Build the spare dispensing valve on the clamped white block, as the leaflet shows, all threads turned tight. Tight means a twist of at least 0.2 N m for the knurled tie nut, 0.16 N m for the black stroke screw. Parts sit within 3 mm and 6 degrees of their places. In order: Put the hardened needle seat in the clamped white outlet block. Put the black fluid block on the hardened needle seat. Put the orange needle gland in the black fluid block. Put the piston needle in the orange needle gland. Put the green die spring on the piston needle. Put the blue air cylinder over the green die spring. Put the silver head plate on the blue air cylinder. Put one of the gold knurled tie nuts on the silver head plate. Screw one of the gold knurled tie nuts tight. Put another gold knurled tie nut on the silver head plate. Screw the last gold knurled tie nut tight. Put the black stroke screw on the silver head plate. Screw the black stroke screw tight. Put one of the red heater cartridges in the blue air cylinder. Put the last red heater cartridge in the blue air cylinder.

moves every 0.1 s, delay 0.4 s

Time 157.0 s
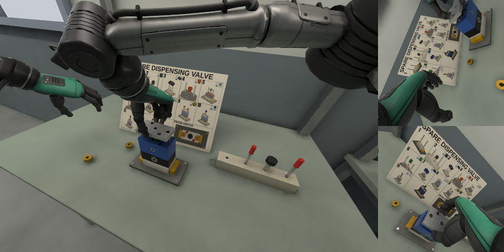C536 R479551325502600499534500594044t517518624i523577625m506576625r490543556l478541551e554495300 L410558349490592537413510451070t515495625i521411626m504411625r488410622l472409609e395556251 E484522

R500505500
R500505499
R500505499
R500505500
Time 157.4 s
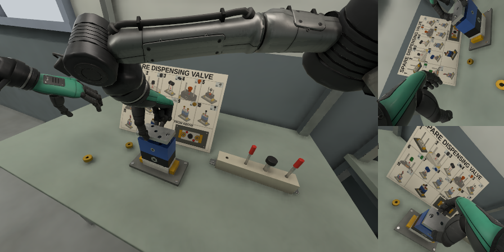C536 R479553325502600499534500594044t516518624i523577625m506576625r490543556l478541551e554496300 L410558349490592537413510451070t515495625i521411626m504411625r488410622l472409609e395556251 E484522

hold
R500500499
R500500499t501532491
hold
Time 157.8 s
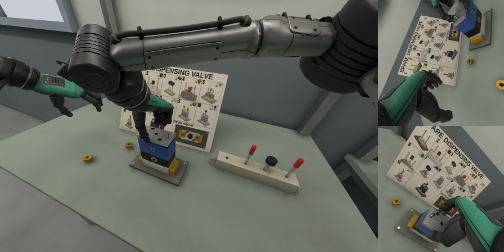C536 R479556325502600499534500594044t516518624i523577625m507576625r490543556l478541551e554497301 L410558349490592537413510451070t515495625i521411626m504411625r488410622l472409609e395556251 E484522

hold
Lt500501500i500499500
Lt500505500i501494500m500497500r500508499l500502501
Lt500511499i502490500m501491500r500529490l503522502
Lt500514499i502490500m502486500r502545467l506546488
Lt500512499i502490499m502487500r502537452l506547464
Lt500506499r502518462l503524454
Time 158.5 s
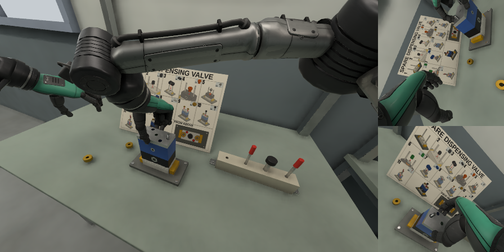C536 R479556325502600499535500594044t516518624i523577625m507576625r490543556l478541551e554497301 L410558349490592537413510451070t515496625i521411626m504411625r488410622l472409609e395556251 E484522

Ll500505466
Lr500500496
Rt501530492i499485497 Lt500498501i500501500r500499495l501500496
Rt500515497i499493499m500492498 L507500498500498499500t500493501i500506500m500506499l501500498
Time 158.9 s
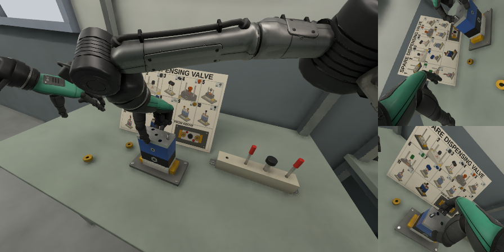C536 R479556325502600499535500594044t516518624i523577625m507576625r490543556l478541551e554497301 L410558349490592537413510451096t515511623i523397625m506397626r489457588l478457594e395556251 E484522

Rt500499500i499500500m500500501 L517502496500496497500t500488501i500510500m500511500
Ri500501500m500501500 L529505493498492495500t500487501i500509499m500512500
Rt500499500i500502500m500501500 L540507491495489493500i500510499m500513500
R501493499t500499500i500502500m500502499e500494496 L545508490492488493500i500512500m500512500
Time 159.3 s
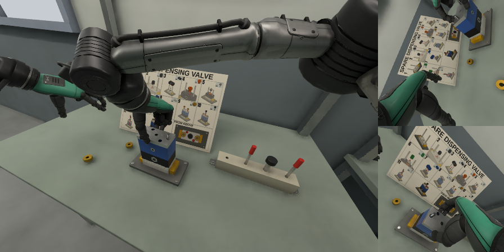C536 R479556325502600499535500594044t516518624i524577625m507576625r490543556l478541551e554497301 L410558349490592537413510451096t515512623i524397625m506394625r490460569l478461561e395556251 E484522

R501482500t500497500i500503500m500503500 L543509491489489493500t500497498i500506500m500511500
R503469500501498500500t500491500i500508500m500509500r500499502l500499503 L538510493486490494500t500492499i500505500m500505500
R507460501502496500500m500507500r500498506 L534510494485490495500t500501500i500501500m500501500
R516465501503491500500t499495500i500503500m500503500r500499504l501497504 L531515495485491496500t500492500i500507500m500505499r500500499l500499499
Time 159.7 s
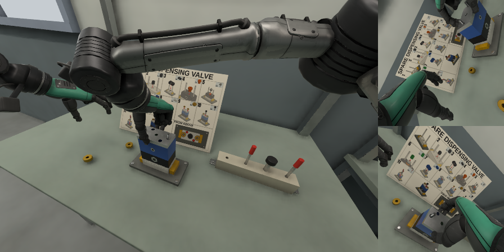C536 R479556325502600499535500594049t516515624i523579625m507579625r490543556l478541551e554497301 L421560347492594533420514442072t515497626i524410625m506408625r490460566l479461559e396560250 E484522

R524479501505486500500r501497504l501499504 L527522496487492496500t500497500i500502500m500502500r501500500l500499500
R530492501506483500500r501498504l501500504e546501493 L519526497491495497500t500496500l500500501
R531498502507482500500e550506492 L509523498t500495500i500501500m500502500l500500501
R531499501507481500500t500501500r500500502l500500502e551512491 L502515499499500500500t500498500i500499500m500499500r499500500
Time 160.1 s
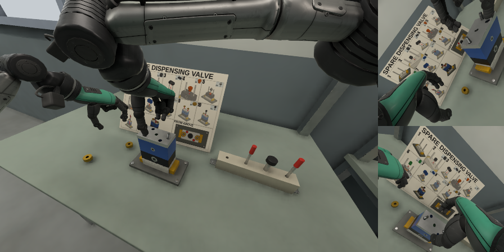C536 R481545325502600500532499595063t516508624i523586625m507586625r490542558l478541553e557493298 L438564344497599514430508429059t515492624i524418625m506418625r490460566l479461559e400562254 E484522

R531500501506482500500r499500502e552517489 L500506500500500500500
R532500501506482501500r499501501e552521485
R532500501506482500500r500501501
R532500500506482500500
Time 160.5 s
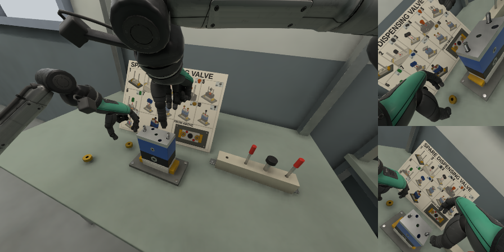C536 R492539326501600509510491599065t515507624i523586625m507586625r491539564l479539558e574493296 L446574342501600500436501423052t515487625i524421625m506421625r491460566l479461560e404565256 E484522

R532501500505481499500
R533502500504481498500
R534502499504481498500
R534502498504482497500
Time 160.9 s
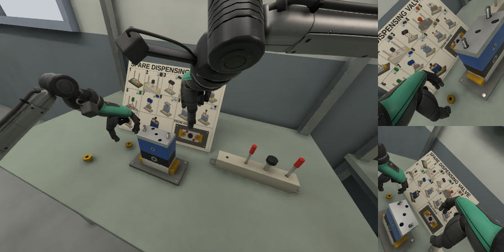C536 R505539327497598518484482597064t515507624i523586625m507586625r490540565l478539559e596501290 L446575342501600500436501423051t515486624i524420625m506419625r490460566l478461560e404565256 E484522

R534502497503482496500
R534502496502481496500
R535503495502481495500
R536504494502482494500
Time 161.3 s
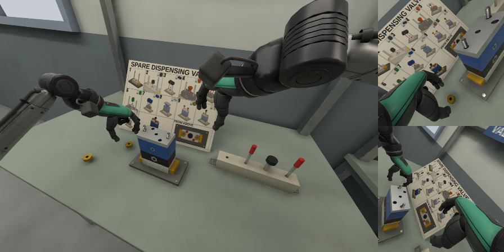C536 R518540327493597524458476587064t515507624i523586625m507586625r490540566l478539559e614516279 L446576342501600500436501423052t515486624i524420625m506419625r490460566l478461560e404565256 E484522

R535504494501482493500
R535504493500482492500
R535504493500482491500e503521482
R535505492500482491500
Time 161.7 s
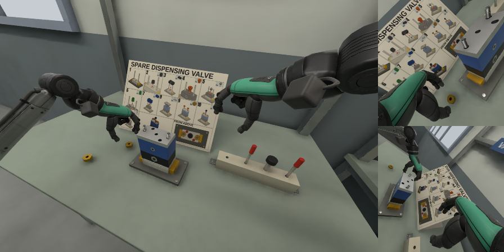C536 R532541325492596526435475572064t515507624i523586625m507586625r490540566l478539559e625531264 L446575342501600500436501423052t515486624i524420625m506419625r490460566l478461560e404565256 E484522

R535505492500482492500
R535505492500482491500
R535505493500482491500
R530504494500485492500e501500491
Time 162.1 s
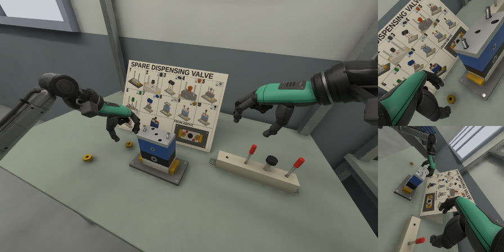C536 R547543323495596526417482553064t515507624i523586625m507586625r490540566l478539559e628541254 L446576342501600500436501423052t515486624i524420625m506419625r490460566l478461560e404565256 E484522

R523503495500488494500e501498493
R514501497500493496500e500500499
Re500501501
R501500500
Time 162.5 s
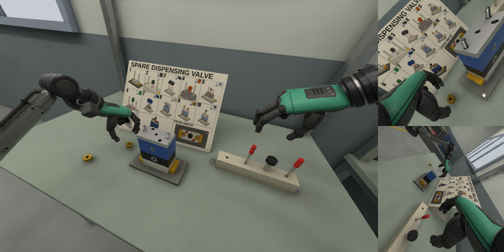C536 R562546320499596527405491529064t515507624i523586625m507586625r490540566l478539559e628547248 L446576342501600500436501423052t515486624i524420625m506419625r490460566l478461560e404565256 E484522

hold
hold
hold
hold
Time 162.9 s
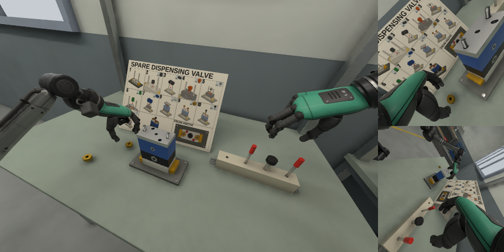C536 R568546318502596528402496518064t515507624i523586625m507586625r490540566l478539559e628547246 L446576342501600500436501423052t515486624i524420625m506419625r490460566l478461560e404565256 E484522

hold
L501500500
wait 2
L500501500
L499507500t500495500i500505500m500505500
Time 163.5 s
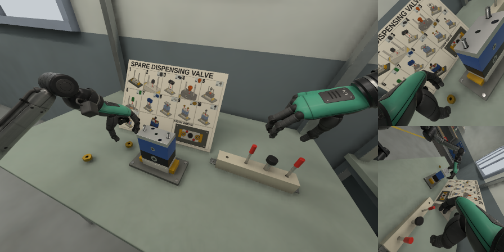C536 R568546318502596527402497518064t515507624i523586625m507586625r490540566l478539559e628547246 L446575342501600500436501423052t515486624i524420625m506419625r490460566l478461560e404565256 E484522

L499515500
L499520500499500500500i500505500m500505500
L500522500t500496500i500505500m500505500
L500519500t500496500i500505500m500504500
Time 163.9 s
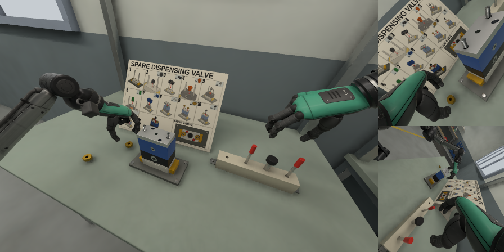C536 R568546318502596527402497518064t515507624i523586625m507586625r490540566l478539559e628546246 L446576342501600500436501423051t515486624i524420625m506420625r490460566l478461560e404565256 E484522

L500515499t500496500i500505500m500505500
L499508500t500496500i500505500m500504500
Lt500496500i500505500m500504500
Lt500495500i500505500m500504500
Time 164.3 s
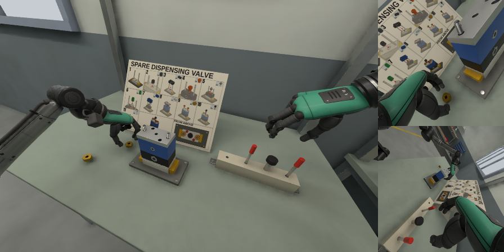C536 R568546318502596527402497518064t515507624i523586625m507586625r490540566l478539559e628546246 L446584342501600499436500423038t515480625i524427625m506427625r490460566l478461560e404568254 E484522

Lt500495500i500505500m500504500
Lt500495500i500505500m500504500
Lt499500500i500501500m500504500
Lm500504500
